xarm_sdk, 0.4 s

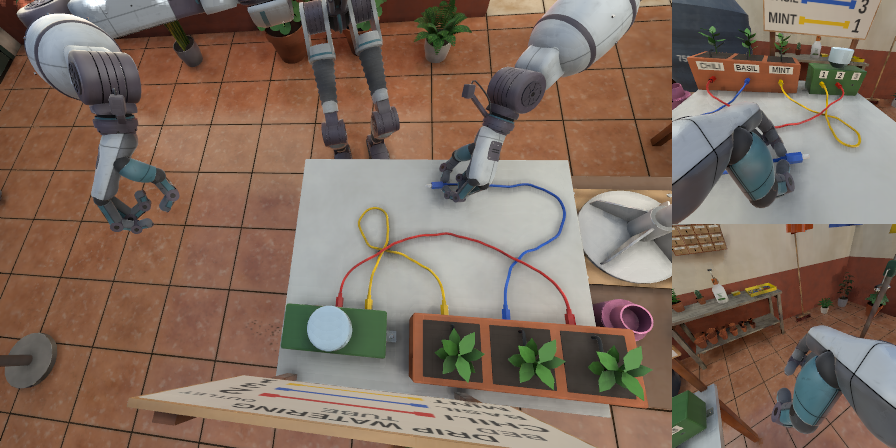R 682 -458 244, 47 33 -82, 49 -87 -7, 13, tips 24 35 133, 26 82 135, 9 54 93. L 651 139 30, -3 -58 -82, -100 6 -1, 1, tips 25 -41 133, 27 -69 137, 9 -56 79. Base. Camera 986 -83 792, -36 -7 -93, 17 98 -14
right.set_servo_cartesian([682.0, -458.4, 243.6, -174.9, -34.7, 26.8])
right.set_gripper_position(93)
right.move_thumb(24.2, 34.6, 133.1)
right.move_index(25.7, 81.7, 135.3)
right.move_middle(8.7, 54.2, 92.8)
left.set_servo_cartesian([651.5, 139.0, 29.7, -179.5, -35.2, -93.5])
left.set_gripper_position(4)
left.move_thumb(24.6, -41.4, 133.5)
left.move_index(27.4, -68.5, 136.5)
left.move_middle(9.0, -56.2, 78.9)
base.move(0.0, 0.0, 0.0)

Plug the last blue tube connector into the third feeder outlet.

right.set_servo_cartesian([681.9, -458.5, 243.9, -174.9, -34.7, 26.8])
right.set_gripper_position(95)
right.move_thumb(24.3, 34.2, 133.6)
right.move_index(25.5, 81.9, 135.5)
right.move_middle(8.7, 54.2, 93.0)
left.set_servo_cartesian([657.9, 122.7, 41.1, -180.7, -34.7, -87.3])
left.set_gripper_position(0)
left.move_thumb(25.5, -46.4, 131.4)
left.move_index(28.5, -62.6, 133.4)
left.move_middle(9.0, -56.2, 78.7)
